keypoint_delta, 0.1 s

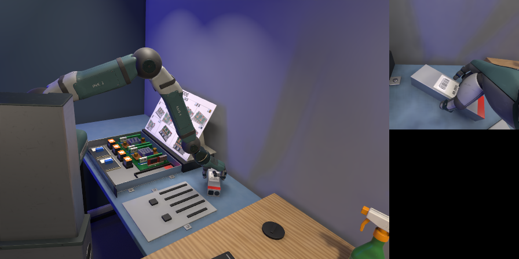R 148 661 996, 3 95 32, 100 -1 -6, 44, tips 15 6 125, 15 87 126, 6 43 74. Base. Camera 1548, 4 40 92, 100 -9 0

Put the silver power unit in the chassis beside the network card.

R500504500505500500496499500t500500499i500500500m500500500
